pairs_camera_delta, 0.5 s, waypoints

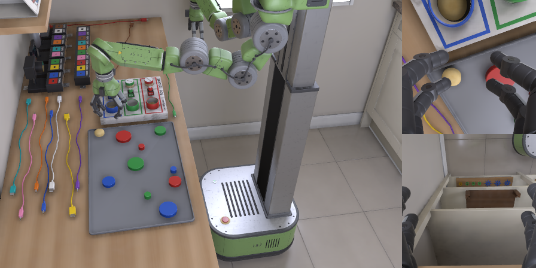R -27 -489 2311, -3 75 66, 17 65 -74, 126, tips 18 -74 147, 18 74 147, -18 74 147, -18 -74 147. L -333 -83 1712, -1 75 66, 98 14 -13, 46, tips 19 31 147, 18 -30 147, -18 -30 147, -18 30 146. Base. Camera 1157, 3 -75 -66

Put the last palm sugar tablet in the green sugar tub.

R: position x=+0 y=+0 z=+0 | L: position x=-38 y=+33 z=-31 rotation rx=+0.1 ry=-16.1 rz=-13.4 grip=-2 thumb thumb_x=+0 thumb_y=-1 thumb_z=+0 index index_x=+0 index_y=+0 index_z=+0 middle middle_x=+0 middle_y=-1 middle_z=+0 ring ring_x=+0 ring_y=+1 ring_z=+0 | base forward=+0 left=+0 turn_left=+0.0
